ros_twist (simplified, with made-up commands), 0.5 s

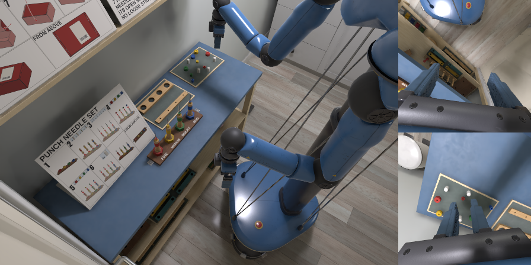R 364 -526 188, 0 0 -100, 2 100 0, 26. L 353 162 177, 0 0 -100, 0 100 0, 94. Base. Camera 472 628 1143, -2 -55 -84, -100 -1 3

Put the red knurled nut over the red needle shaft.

right_twist: {linear: {x: 0.064, y: -0.197, z: -0.025}, angular: {x: 0.00, y: 0.00, z: -0.52}}
right_gripper: {position: 0.041}
left_twist: {linear: {x: 0.000, y: 0.000, z: 0.000}, angular: {x: 0.00, y: 0.00, z: 0.00}}
left_gripper: {position: 0.094}
cmd_vel: {linear: {x: 0.000, y: 0.000}, angular: {z: 0.000}}
